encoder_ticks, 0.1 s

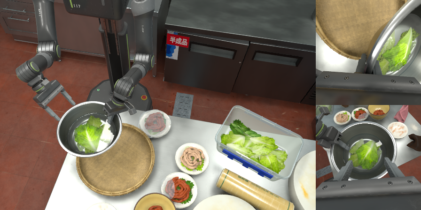R joints 45 -7 82 31 -97 137, 636 26 1110, 24 61 -76, 93 -36 0, 80. L joints 21 7 97 22 -95 60, 569 187 962, 33 -28 -90, 69 -58 43, 12. Torso joints 857. Camera 1206 508 2127, -55 -9 -83, -19 98 2
2561,1967,2977,2401,947,3609,80,2281,2129,3153,2303,971,2734,12,857

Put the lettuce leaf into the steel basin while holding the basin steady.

2566,2001,3034,2442,893,3641,80,2267,2138,3172,2329,997,2735,0,858
